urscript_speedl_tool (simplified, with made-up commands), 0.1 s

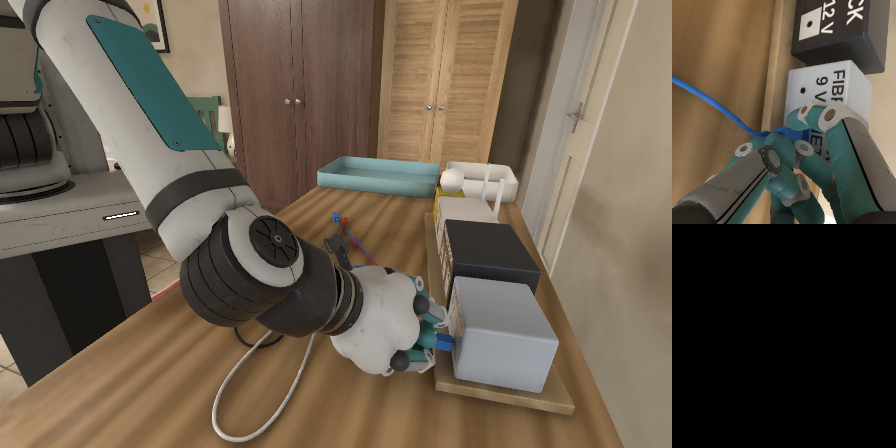R 111 276 301, 71 60 37, 59 -22 -77, 22, tips 0 32 90, 18 -7 145, -2 -10 125, 8 -13 108, -17 -5 147. Base. Camera 1162, 0 40 92, 100 -1 0

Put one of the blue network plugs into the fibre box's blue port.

speedl(in_tool([0.000, -0.008, -0.004, 0.00, -0.44, -0.55]), a=5)
rq_move(205)
set_thumb([0.000, 0.000, 0.000])
set_index([0.000, 0.000, 0.000])
set_middle([0.000, 0.000, 0.000])
set_ring([0.000, 0.000, 0.000])
set_little([0.013, 0.000, 0.002])
set_base([0.000, 0.000, 0.00])
